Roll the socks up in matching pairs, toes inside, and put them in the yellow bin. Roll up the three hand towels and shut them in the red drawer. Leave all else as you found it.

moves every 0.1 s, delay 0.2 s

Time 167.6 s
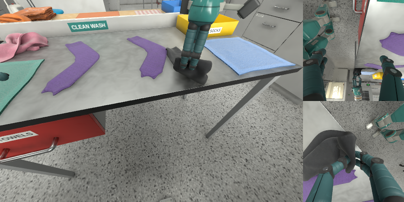C550 R526538315497600491462491408003t500486646i512506647m488506648e587438300 L426532277556582515475500597126t500575645i512426647m488426647e382430218 E485550

R504500512485494505500
R503502512486497505500e493517505
R503504512487499504500
R504506513487499504500
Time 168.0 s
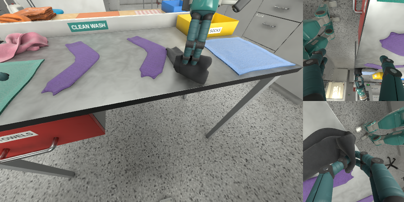C550 R528537319492595469473468409003t500487646i512506647m488507648e588446302 L426532277556582515475500597126t500575645i512426647m488426647e382430218 E485550

R504508512486500504500
R503508512486500504500
R503509511489500503500
R503509510492500502500
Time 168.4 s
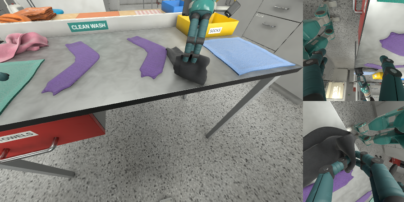C550 R529539324487586451476449417002t500487646i512506648m488507648e583456304 L426533277556582515475500597126t500575645i512426647m488426647e382430218 E485550

R503509510492500502500
R503510510492500502500
R503510510494500502500
R503509509495500501500
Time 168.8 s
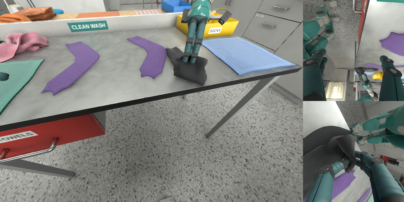C550 R530542328484578440479438425002t500487646i512507648m488507648e574467306 L426532277556582515475500597126t500575645i512426647m488426647e382430218 E485550

R502508506496501501500
R501506503
R501503502499500500500
hold
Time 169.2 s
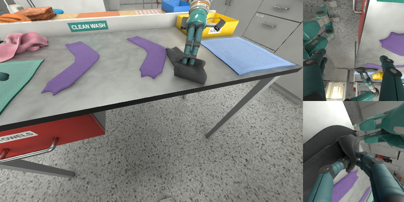C550 R531546333481571432480430432002t500487646i512507648m488507648e561479305 L426533277556582515475500597126t500575645i512426647m488426647e382430218 E485550

hold
hold
hold
hold
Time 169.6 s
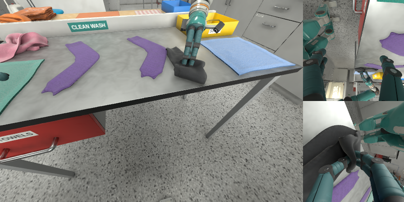C550 R532547333481571432480429432002t500487646i512507648m488507648e557482304 L426532277556582515475500597126t500575645i512426647m488426647e382430218 E485550

R500499501501500500500
R500498501t500510495i500493496m500492496
R501498501501500500500t500501498i500503498m500503498
R500499501502500499500t500493499i500511499m500511499
R501499503504500499500t500491500i500513499m500512499
